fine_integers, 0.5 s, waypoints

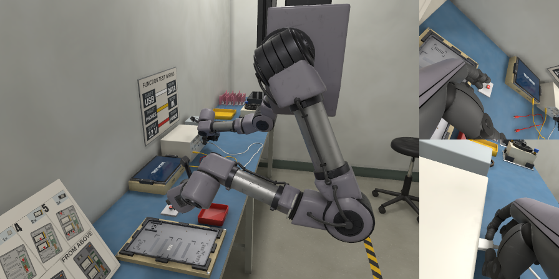R 473 -583 837, 29 -4 -96, -24 -97 -3, 3, tips 12 33 108, 22 58 110, 5 45 62, -12 43 56, -28 41 51. L 309 121 985, 4 -97 -23, -81 -17 57, 96, tips 15 12 123, 26 -105 124, 5 -106 125, -16 -106 122, -40 -102 103. Base. Camera 1 882 1440, 28 -89 -35, -96 -28 -3
47276,-58342,83705,30756,-3802,4648,302,1209,3349,10807,2187,5807,10954,500,4496,6207,-1176,4274,5582,-2784,4059,5053,30902,12084,98464,16723,-8129,6978,9600,1506,1198,12309,2592,-10543,12444,500,-10620,12530,-1612,-10633,12168,-3973,-10204,10317,0,0,0

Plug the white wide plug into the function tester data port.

48601,-58239,83978,30763,-3770,4730,0,2009,5549,9607,1986,3694,9352,500,4469,6246,-1187,4270,5591,-2765,4069,5054,31099,12082,98515,16720,-8141,6992,9600,1500,1195,12309,2592,-10541,12444,500,-10617,12531,-1612,-10633,12168,-3972,-10201,10319,6,5,3
